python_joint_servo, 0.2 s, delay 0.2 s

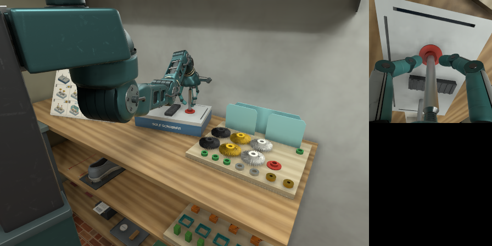R joints -35 67 47 -15 -77 -158, 627 345 932, 0 0 -100, -98 -19 0, 34, tips 0 -25 152, 22 13 152, -22 13 152. Torso joints 557. Base. Camera -101 -460 1366, 58 68 -45, 76 -65 0
arm.servo_j([-0.607, 1.166, 0.820, -0.269, -1.338, -2.750])
arm.gripper.move(0.034)
arm.move_thumb(0.000, -0.025, 0.152)
arm.move_index(0.022, 0.013, 0.152)
arm.move_middle(-0.022, 0.013, 0.152)
torso.move(0.557)
base.move(0.000, 0.000, 0.000)

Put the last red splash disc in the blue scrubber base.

arm.servo_j([-0.607, 1.193, 0.830, -0.267, -1.374, -2.759])
arm.gripper.move(0.036)
arm.move_thumb(0.000, -0.027, 0.152)
arm.move_index(0.023, 0.013, 0.152)
arm.move_middle(-0.023, 0.014, 0.153)
